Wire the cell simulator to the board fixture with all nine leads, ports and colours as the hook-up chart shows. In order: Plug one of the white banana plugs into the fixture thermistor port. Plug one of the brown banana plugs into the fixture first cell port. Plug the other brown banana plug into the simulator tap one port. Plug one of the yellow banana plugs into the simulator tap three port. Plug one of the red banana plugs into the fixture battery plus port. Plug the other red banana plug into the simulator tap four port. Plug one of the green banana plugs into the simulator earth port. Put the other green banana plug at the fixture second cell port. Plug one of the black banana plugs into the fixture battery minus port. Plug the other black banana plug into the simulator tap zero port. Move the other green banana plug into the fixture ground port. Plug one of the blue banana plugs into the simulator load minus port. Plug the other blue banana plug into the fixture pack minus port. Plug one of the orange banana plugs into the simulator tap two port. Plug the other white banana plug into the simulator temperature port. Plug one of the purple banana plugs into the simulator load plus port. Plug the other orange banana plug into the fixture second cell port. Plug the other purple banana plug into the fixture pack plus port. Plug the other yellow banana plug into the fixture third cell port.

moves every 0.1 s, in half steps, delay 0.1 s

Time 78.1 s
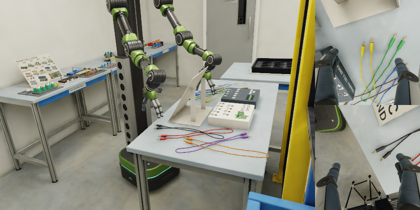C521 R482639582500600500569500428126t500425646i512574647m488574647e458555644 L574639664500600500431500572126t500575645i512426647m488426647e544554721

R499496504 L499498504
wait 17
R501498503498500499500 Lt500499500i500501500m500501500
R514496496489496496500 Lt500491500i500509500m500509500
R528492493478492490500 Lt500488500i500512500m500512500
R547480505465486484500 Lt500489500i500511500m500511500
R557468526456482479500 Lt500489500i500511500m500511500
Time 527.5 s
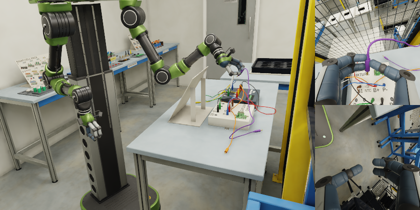C521 R418646523539584462559445441020t500481629i512518630m488518631e344583593 L609587580576560475449531420005t500512629i512490630m488489631e502594619

B476554553
B479548547
B483539539
B488529529
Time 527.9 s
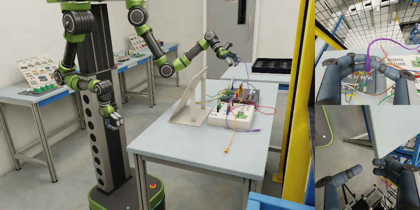C521 R439646548544584468568445451020t500481629i512518630m488518631e356584607 L619587633579560486461531413005t500512629i512490630m488489631e508594656

B493517517
hold
hold
hold
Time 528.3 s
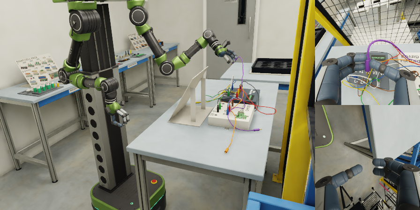C521 R444646555546584469570445453020t500481629i512518630m488518631e360584613 L620587647580560489465531412005t500512629i512490630m488489631e508594670

hold
hold
hold
hold
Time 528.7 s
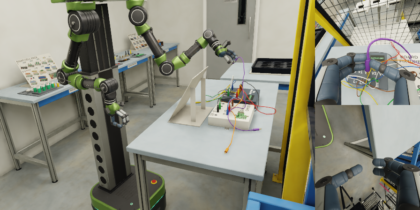C521 R444646554546584470570445453020t500481629i512518630m488518631e359584612 L620587646580560490465532412005t500512629i512490630m488489631e509594670

hold
hold
hold
hold
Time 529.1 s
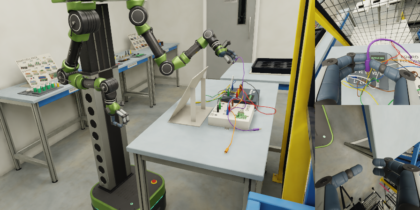C521 R444646554546584470570445453020t500481629i512518630m488518631e360584612 L620587647580560490465532412005t500512629i512490630m488489631e509594670

hold
hold
hold
L497506509497504497500
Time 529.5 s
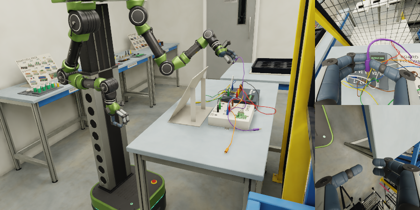C521 R444646554546584470569445453020t500481629i512518630m488518631e360584612 L620587647580560489465532412005t500512629i512490630m488489631e509594670

L496514518494510494500
L493530538486518487500
L490542554477524480500
L485552569467524472500
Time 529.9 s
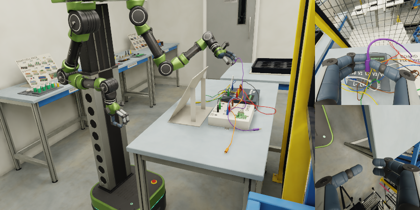C521 R444646554546584470570445453020t500481629i512518630m488518631e360584612 L620590650581555481460529413005t500512629i512490630m488489631e507595672

L482554572463520466500
L482554572458512462500
L483554570456504462500
L486556567458494462500
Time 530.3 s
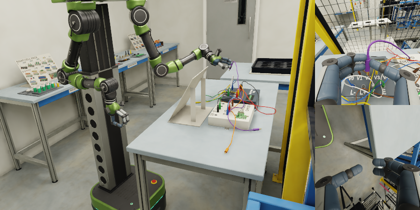C521 R444646555546584470569445453020t500481629i512518630m488518631e360584612 L617599662587532461455518413005t500512629i512490630m488489631e497598677

L488556561462488464500
L490556547472486471500
L491558533481488481500
L497564516
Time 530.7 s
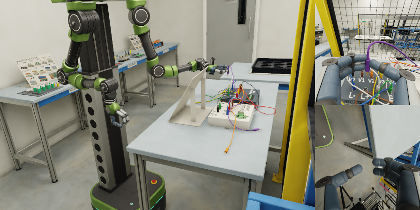C521 R444646554546584470569445453020t500481629i512518630m488518631e360584612 L616609672593506463462507408005t500512628i512490630m488489631e490600679

L501574504
L505578497
L511576493
L517564489
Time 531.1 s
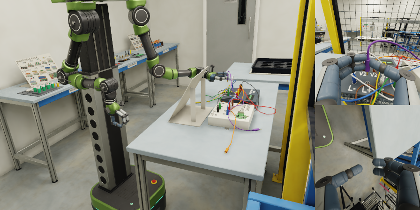C521 R444646554546584470569445453020t500481629i512518630m488518631e360584612 L616621673593502464464505407005t500512628i512490630m488489631e491600679

L522552486
L524540485t500494497
L523530487t500495497i500504498
L518520489
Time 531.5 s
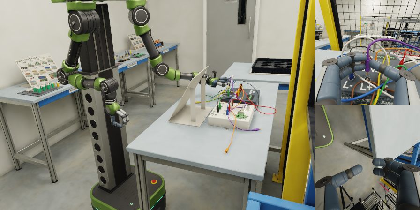C521 R444646554546584470569445453020t500481629i512518630m488518631e360584612 L620631671593502464464505407005t500512628i512490630m488489631e497598681

L513512494
L504506495500498500500
L501500498
hold
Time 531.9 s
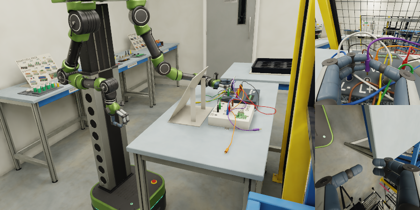C521 R444646554546584470570445453020t500481629i512518630m488518631e360584612 L622633670594503465465505406005t500512628i512490630m488489631e501597681

hold
hold
hold
hold
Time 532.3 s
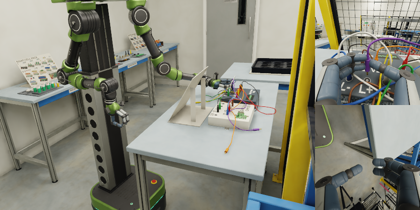C521 R444646554546584470569445453020t500481629i512518630m488518631e360584612 L622633670594503465465505406005t500512628i512490630m488489631e501597681

hold
L499498502
hold
hold
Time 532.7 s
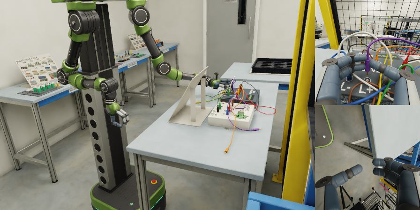C521 R444646554546584470569445453020t500481629i512518630m488518631e360584612 L623633670594503465465505406005t500512628i512490630m488489631e501597681

L498498499
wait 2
L494504498
L490510499
L488514498
L489514501
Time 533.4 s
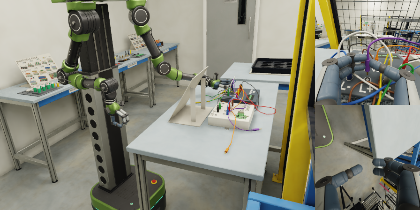C521 R444646554546584470569445453020t500481629i512518630m488518631e360584612 L622634670594503465465505406005t500512628i512490630m488489631e501597681

L485508506
L480504508
L483500507
hold
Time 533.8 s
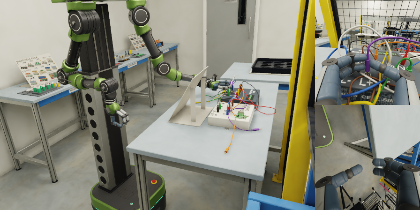C521 R444646554546584470570445453020t500481629i512518630m488518631e360584612 L620636671594503465465505406005t500512628i512490630m488489631e500597681

L503496497
L513496494
L516496491
L513496492
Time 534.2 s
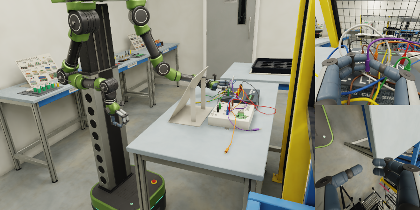C521 R444646554546584470569445453020t500481629i512518630m488518631e360584612 L620636671594502465465505406005t500512628i512490630m488489631e500597681

hold
hold
hold
L498500499
L498504499
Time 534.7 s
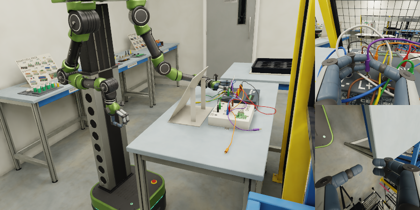C521 R444646554546584470569445453020t500481629i512518630m488518631e360584612 L622636670594503465465505406005t500512628i512490630m488489631e501597681

L498508499
L498510499
L498512499
L498510499
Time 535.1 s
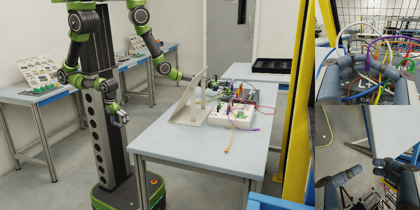C521 R444646554546584470569445453020t500481629i512518630m488518631e360584612 L622637670594503465465505406005t500512628i512490630m488489631e502596681

L498508499
L498504499500502500500
Lt500494497i500505498m500506497
Lt500493496i500506497
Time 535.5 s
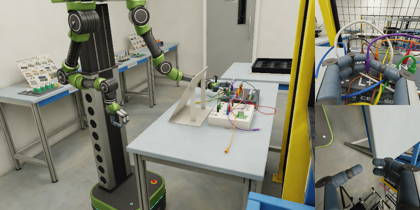C521 R444646554546584470569445453020t500481629i512518630m488518631e360584612 L622638670594502465465505406005t500512628i512490630m488489631e503596682

Lm500507496
Lt500491494i500508496m500509495
L498506499501500503500t500487491i500511494m500512493
L496512499503500505500t500486491
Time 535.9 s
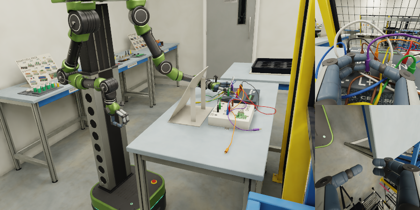C521 R444646554546584470569445453020t500481629i512518630m488518631e360584612 L622638670594502465465505407004t500511628i512490630m488490631e503596682

L496516499m500512493
L496522499i500512493
L498520499
L498524499
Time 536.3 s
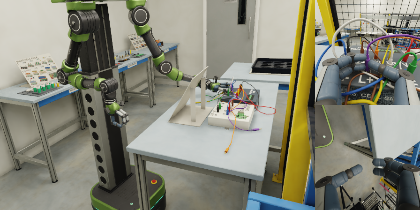C521 R443646554546584470569445453020t500481629i512518630m488518631e360584612 L622640670593504465464506407003t500509627i512490631m488490631e504595682

L498524499
hold
hold
hold
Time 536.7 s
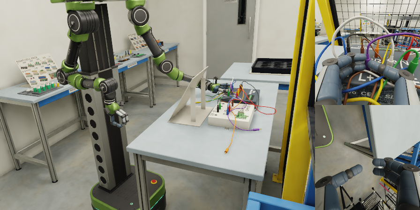C521 R443646554546584470569445453020t500481629i512518630m488518631e360584612 L622641670593504465464506407002t500509626i512490631m488490631e506595683

hold
L498508499
L498500499
L498496499
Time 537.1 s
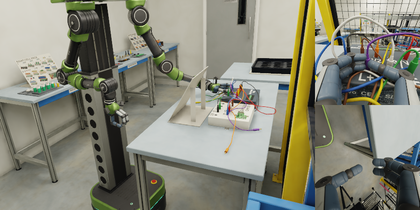C521 R443646554546584470569445453020t500481629i512518630m488518631e360584612 L622641670593505465464506407002t500509626i512490631m488490631e505595683

L498494499
hold
hold
hold
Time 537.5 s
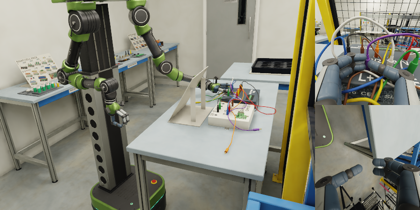C521 R444646554545584470570445453020t500481629i512518630m488518631e360584612 L622641670593505465464505407002t500509626i512490631m488490631e504596682

L498498499t500489493m500512493
L498500499t500493496i500507495m500508495
Lt500503500i500499498m500499498
L494498500t500509503i500493500m500493500
L477488507t500510503i500492500m500492500
L457476515503502497500t500510503m500492501
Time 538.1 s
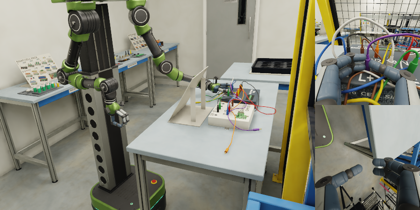C521 R444646554546584470569445453020t500481629i512518630m488518631e360584612 L622641670593505465464506407007t500512627i512488630m488488630e504595682

L451448513515508486500t500505501m500494500
L460422505530516474500t500501500i500499500m500498500
L473406491543524462500t500499500
L485406482549530455500m500501500
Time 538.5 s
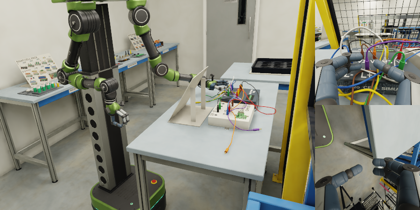C521 R444646554546584470569445453020t500481629i512518630m488518631e360584612 L615634672592502461461515409023t500521629i512482631m488480630e495599681

L491412476553534450500t500499500
L496418473553536448500m500501500
L498424470552538448500
L498426468552540448500
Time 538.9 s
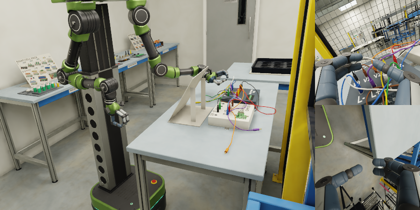C521 R444646554546584470569445453020t500481629i512518630m488518631e360584612 L613618668582492444455553428021t500519629i512482631m488481630e495599681

L497432465550542445500
L500434464550544445500
L501438460548544445500
L501440458546546446500
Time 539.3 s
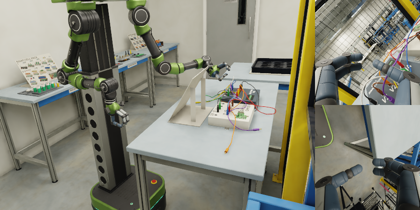C521 R444646554546584470569445453020t500481629i512518630m488518631e360584612 L612606662562489423464584459021t500519629i512482631m488482630e503596683

L502444456546546446500
L502446456546548446500
L501448454546548446500
L500450451545550448500
